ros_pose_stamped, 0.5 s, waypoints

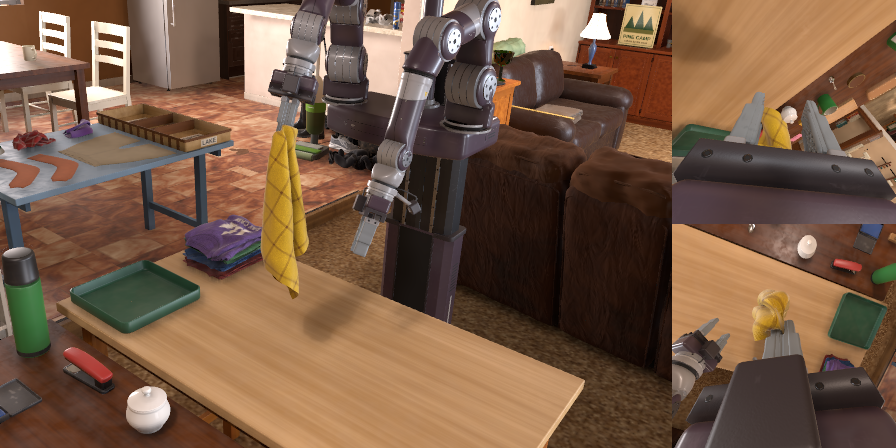R 539 -7 1334, 41 6 -91, 45 -88 15, 3. L 459 153 1082, 47 -4 -88, 72 60 35, 47. Base. Camera 1546 858 1711, -75 -53 -40, -60 80 5
right_pose: {position: {x: 0.5386, y: -0.0075, z: 1.3339}, orientation: {x: 0.947, y: 0.243, z: 0.211, w: 0.023}}
right_gripper: {position: 0.0034}
left_pose: {position: {x: 0.4591, y: 0.1531, z: 1.0823}, orientation: {x: 0.437, y: 0.866, z: 0.090, w: 0.226}}
left_gripper: {position: 0.0469}
base: {forward: 0.0000, left: 0.0000, turn_left: 0.000}

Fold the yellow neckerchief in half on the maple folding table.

right_pose: {position: {x: 0.5286, y: -0.0055, z: 1.3085}, orientation: {x: 0.981, y: 0.111, z: 0.159, w: -0.013}}
left_pose: {position: {x: 0.4411, y: 0.1276, z: 1.0548}, orientation: {x: 0.361, y: 0.869, z: 0.075, w: 0.329}}
